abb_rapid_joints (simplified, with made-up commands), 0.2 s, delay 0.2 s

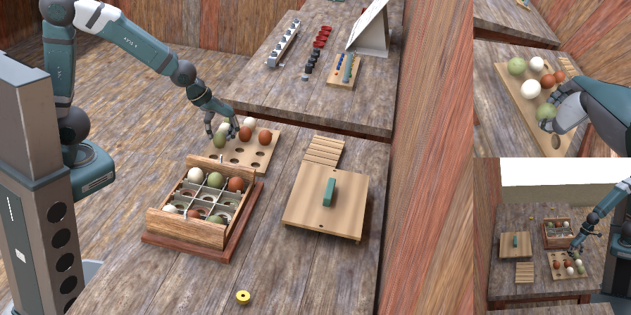R joints 45 -4 130 17 0, 379 -295 55, 0 0 -100, 71 -71 -1, 35, tips 15 21 124, 22 71 125, 4 71 125. Torso joints 469. Base. Camera -700 -1158 858, 68 50 -54, 62 -78 6
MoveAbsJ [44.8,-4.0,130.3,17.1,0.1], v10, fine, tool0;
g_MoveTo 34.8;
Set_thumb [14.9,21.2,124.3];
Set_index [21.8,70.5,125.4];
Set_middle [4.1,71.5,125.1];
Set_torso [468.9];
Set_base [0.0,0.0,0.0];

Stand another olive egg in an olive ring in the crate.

MoveAbsJ [45.4,-8.4,124.8,26.8,0.0], v200, fine, tool0;
g_MoveTo 20.1;
Set_thumb [15.9,32.6,122.3];
Set_index [20.8,63.0,124.3];
Set_middle [4.2,69.4,124.5];
